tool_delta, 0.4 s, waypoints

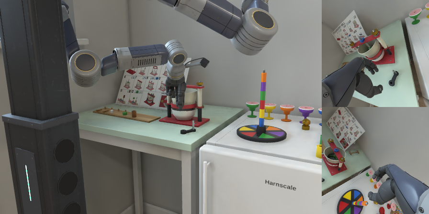R 327 14 1104, 0 100 0, 13 0 99, 40, tips 15 19 124, 24 75 125, 7 74 125, -10 40 66, -21 39 59. L 68 254 1114, 0 100 0, -4 0 -100, 41, tips 15 -19 124, 24 -74 125, 6 -75 125, -10 -41 66, -21 -39 60. Base. Camera 1218, -1 23 97, 100 3 0

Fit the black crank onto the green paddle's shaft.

R500500500500500500501t500500500i500500500m500500500r500500500l500500500 L513507563500500458501t500500500i500500500m500500500r500500500l500500500
